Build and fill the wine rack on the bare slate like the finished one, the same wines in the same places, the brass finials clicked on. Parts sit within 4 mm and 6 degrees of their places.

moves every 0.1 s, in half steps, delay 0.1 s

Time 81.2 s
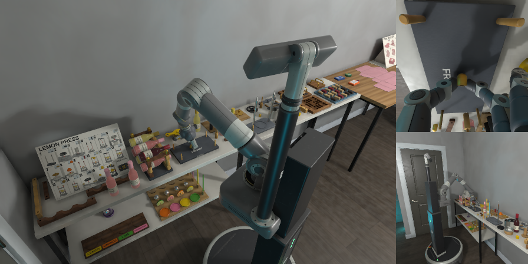C538 R490762553512598516452492587011t500481675i530603673m500515677r470595676e504622478

R509500505483498534500
R509500505485498533500m500477489e586478566
R508500502483500532500e583486561
R508500502483500534500e588494565
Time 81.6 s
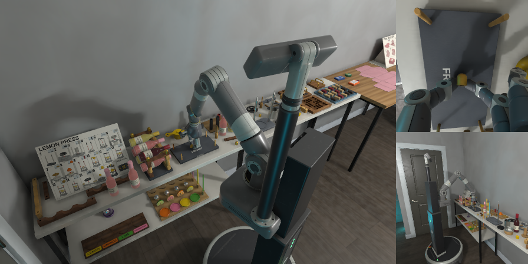C538 R491762554491599506452490587011t500481675i530601674m500515677r470595676e518617489

R510502503483498534500e594502566
R509502505483498534500
R507502504483500534500
R508502502483500534500
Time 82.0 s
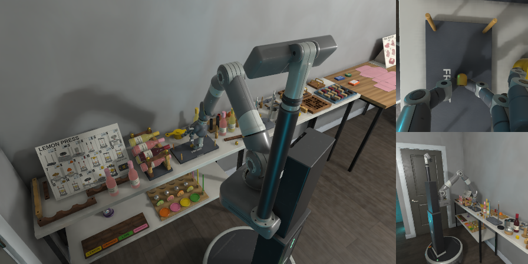C538 R492762554467594494454490588011t500481675i530601674m500515677r470595676e537617502

R508502502483500534500
R507504504483500534500
R505504504483500534500
R506504502484500530500
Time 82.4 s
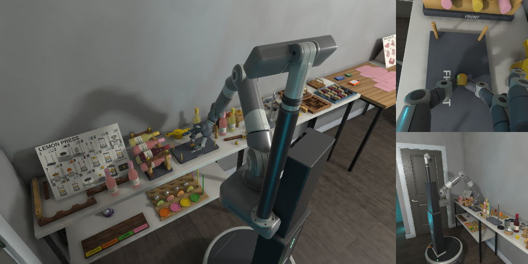C538 R493762555443580482457490590011t500481675i530601674m500515677r470595676e558626516

R506504502485500527500
R504502501489500522500
R504502501493500515500
Rt500510497m500483493r500499500
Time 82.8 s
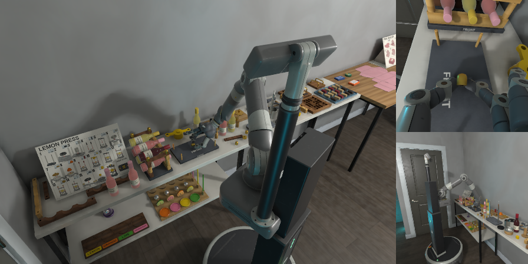C538 R494762555432569476458490590011t500481675i530601674m500515677r470595676e566633520

Rt500505498m500490496
hold
Rt500506498
Rm500490496r500501500
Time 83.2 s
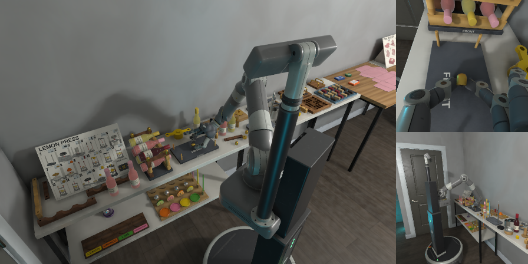C538 R494762555431568476458490590012t500480676i530601674m500515677r470593677e567634521

R500504500t500506498m500491496
R498508499t500505499i500506497m500493498
Rt500502499i500502499m500497499r500499500
Rt500499500i500499500m500501500
R500504500t500498500m500501500
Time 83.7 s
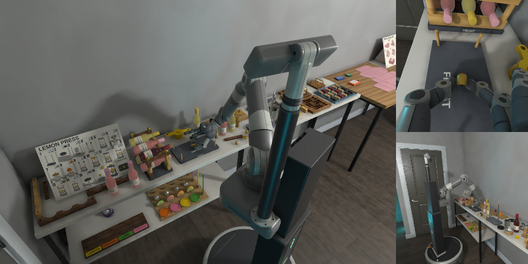C538 R494763555431568475459490590013t500480676i530604673m500516678r470594677e567635522

Rt500496500i500498501m500502499
Rt500494500i500497502m500503499
R500504500500500500500t500491501i500509495m500507500r500514493
Rt500490501i500514491r500517491
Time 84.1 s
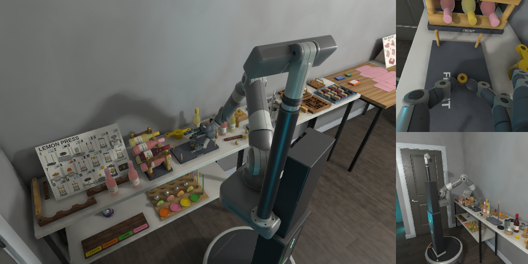C538 R494763555431568475459490591017t500479675i530601674m500519677r470593677e567635522

Rt500489502i500518487r500520488
R501502496t500489502r500518488
Ri500509492
Rt500490503i500505495r500508494
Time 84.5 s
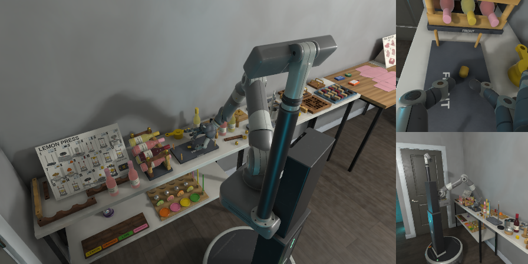C538 R494763555430567475459491591028t500473674i530619662m500525678r470619662e567635522

Ri500505496r500503497
Ri500503497r500502498
Rr500503497
Ri500505496
Ri500503497r500504496
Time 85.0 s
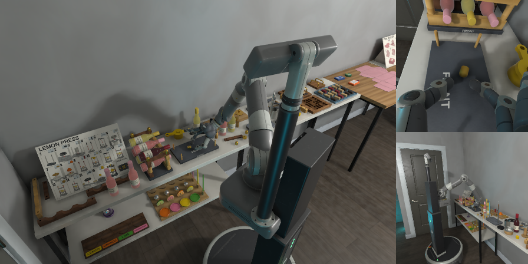C538 R494763555430567475459491591030t500471675i530618662m500525678r470622660e567635522

hold
Ri500505496
R501502496t500492503i500505496r500503497
R501484496
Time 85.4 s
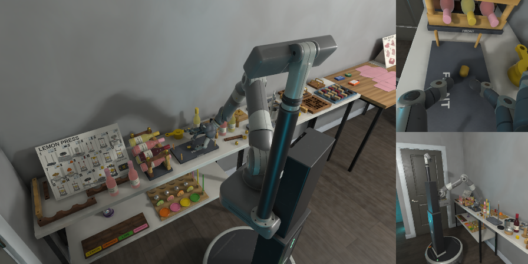C538 R494763555430567475459491591030t500471675i530619662m500525678r470622660e567635522

R499464497501502498500i500505496
R490456497504508495500t500502500
R485462495506512489500t500506498r500503497
R487476496504512489500t500507498
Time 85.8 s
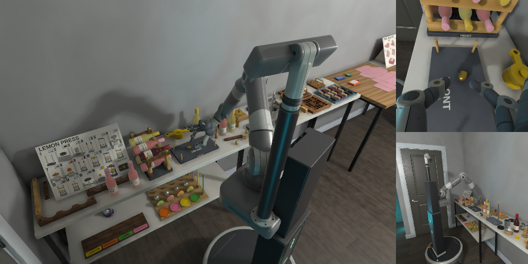C538 R493756555431570479462490592036t500466678i530623659m500525678r470621660e566629518

R490488497502510492500
R496496499r500503497
hold
R498500499501500498500r500503497
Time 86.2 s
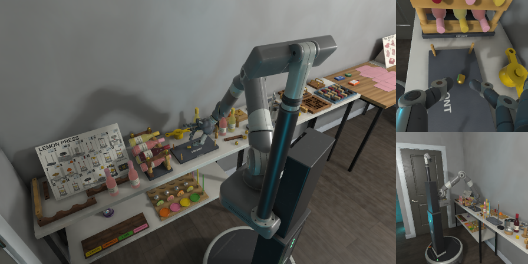C538 R491753554434573484467491594030t500471676i530623659m500525678r470619662e563623513

Rr500503497
R500500500r500503497
Rm500501501r500503497
Rt500493503m500509503r500503497
